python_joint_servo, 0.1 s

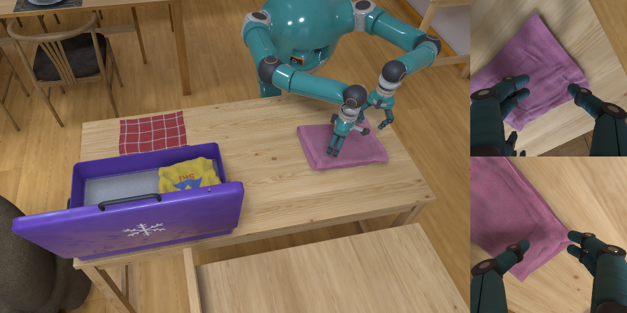R joints 123 38 -71 57 -88 99 -91, 637 -70 105, -1 -1 -100, 75 -66 0, 56, tips 0 -37 146, 12 36 147, -12 36 147. L joints 117 51 -64 87 -86 100 108, 564 97 111, 1 -1 -100, 70 71 0, 56, tips 0 37 145, 12 -36 146, -12 -36 146. Torso joints 334. Base. Camera 1362 -614 1097, -60 14 -79, 22 98 1
right.servo_j([2.151, 0.661, -1.238, 1.004, -1.528, 1.725, -1.591])
right.gripper.move(0.056)
right.move_thumb(0.000, -0.037, 0.146)
right.move_index(0.012, 0.036, 0.147)
right.move_middle(-0.012, 0.036, 0.147)
left.servo_j([2.046, 0.898, -1.120, 1.515, -1.506, 1.750, 1.883])
left.gripper.move(0.056)
left.move_thumb(0.000, 0.037, 0.145)
left.move_index(0.012, -0.036, 0.146)
left.move_middle(-0.012, -0.036, 0.146)
torso.move(0.334)
base.move(0.000, 0.000, 0.000)

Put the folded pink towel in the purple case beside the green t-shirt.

right.servo_j([2.163, 0.633, -1.254, 0.984, -1.517, 1.717, -1.432])
right.gripper.move(0.055)
right.move_thumb(0.000, -0.038, 0.146)
right.move_index(0.012, 0.037, 0.147)
right.move_middle(-0.012, 0.035, 0.147)
left.servo_j([2.046, 0.891, -1.119, 1.563, -1.492, 1.750, 2.061])
left.move_thumb(0.000, 0.038, 0.145)
left.move_middle(-0.012, -0.037, 0.147)
